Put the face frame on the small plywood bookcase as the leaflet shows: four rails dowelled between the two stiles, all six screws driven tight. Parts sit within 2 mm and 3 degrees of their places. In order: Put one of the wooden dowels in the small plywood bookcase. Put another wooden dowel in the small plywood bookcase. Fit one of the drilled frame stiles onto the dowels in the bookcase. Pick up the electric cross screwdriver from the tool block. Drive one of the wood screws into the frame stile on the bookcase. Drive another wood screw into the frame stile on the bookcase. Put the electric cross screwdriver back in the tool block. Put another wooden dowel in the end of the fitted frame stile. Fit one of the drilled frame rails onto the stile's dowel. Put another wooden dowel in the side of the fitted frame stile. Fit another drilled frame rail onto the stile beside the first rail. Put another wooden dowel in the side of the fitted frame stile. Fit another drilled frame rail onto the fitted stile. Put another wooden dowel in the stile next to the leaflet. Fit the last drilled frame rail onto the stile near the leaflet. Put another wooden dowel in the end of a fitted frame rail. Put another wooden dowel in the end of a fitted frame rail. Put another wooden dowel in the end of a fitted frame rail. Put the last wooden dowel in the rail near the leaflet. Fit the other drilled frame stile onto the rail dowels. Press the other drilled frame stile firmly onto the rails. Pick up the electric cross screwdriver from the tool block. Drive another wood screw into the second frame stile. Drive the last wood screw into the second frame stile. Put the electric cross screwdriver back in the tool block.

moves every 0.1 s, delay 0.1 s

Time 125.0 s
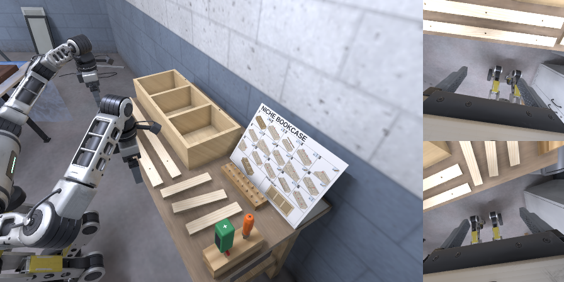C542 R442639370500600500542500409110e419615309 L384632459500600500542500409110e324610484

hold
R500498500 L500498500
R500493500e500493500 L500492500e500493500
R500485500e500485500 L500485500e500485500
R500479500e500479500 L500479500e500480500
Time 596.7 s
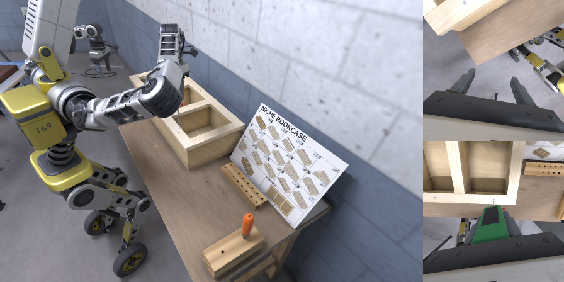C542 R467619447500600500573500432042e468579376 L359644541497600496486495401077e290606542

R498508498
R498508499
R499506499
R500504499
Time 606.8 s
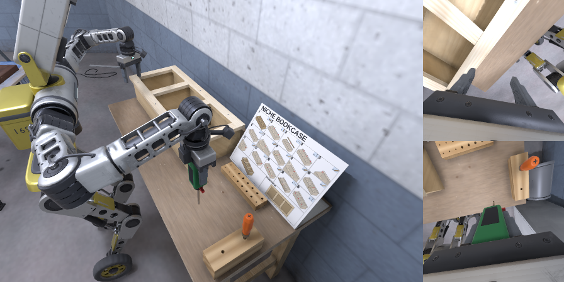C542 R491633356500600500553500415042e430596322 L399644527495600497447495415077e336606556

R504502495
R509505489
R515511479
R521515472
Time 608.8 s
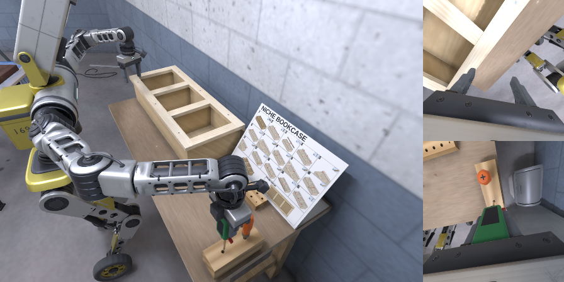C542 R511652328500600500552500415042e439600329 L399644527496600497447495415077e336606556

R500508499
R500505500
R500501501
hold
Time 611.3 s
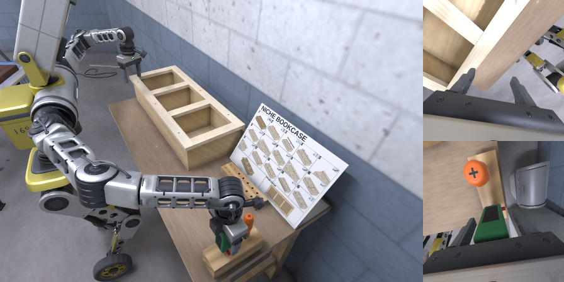C542 R510666328499600500552500415080e439605328 L399644527496600497447495415077e336606556

R499458499
R497456498
R491461494
R481469488500500500500
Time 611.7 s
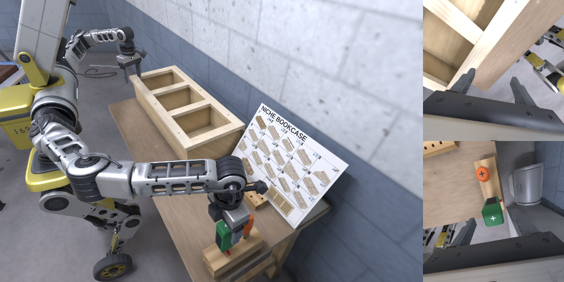C542 R509647327500600500552500415080e437598328 L399644527495600497447495415077e337606556

R470478482
R463485477
R461489475
R461491476
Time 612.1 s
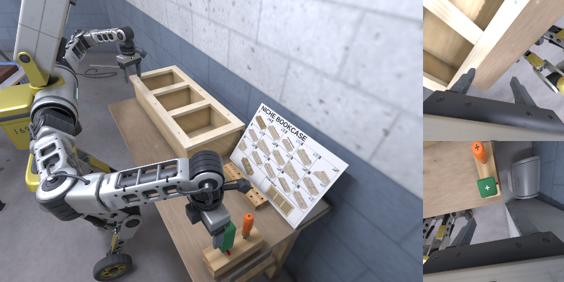C542 R496639319500600500552500415080e428602319 L399644527496600497447495415077e337606556

R468493480
R479496487
R488498493
R493498496
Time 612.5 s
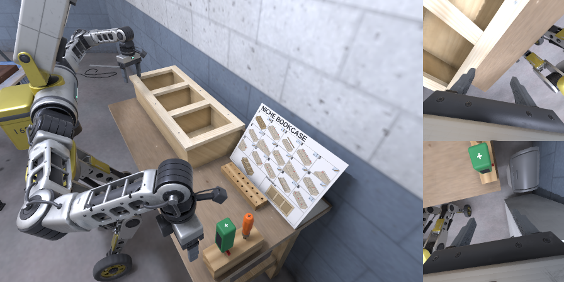C542 R484636311500600500552500415080e418611312 L399644527496600497447495415077e337606556

hold
hold
hold
hold
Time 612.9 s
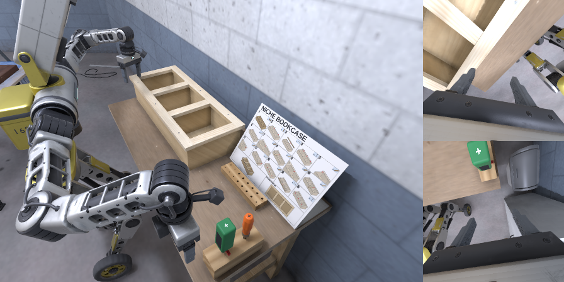C542 R483636311500600500552500415080e417611312 L399644527496600497447495415077e337606556

hold
hold
hold
hold
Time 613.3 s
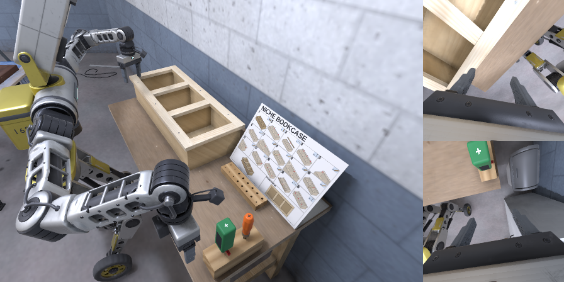C542 R483636311500600500552500415080e417611312 L399644527496600497447495415077e337606556

hold
hold
hold
hold
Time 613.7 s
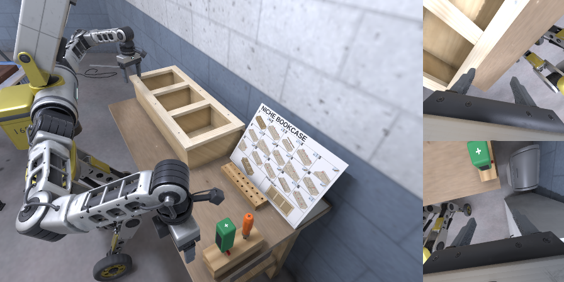C542 R483636311500600500552500415080e417611312 L399644527496600497447495415077e337606556

done
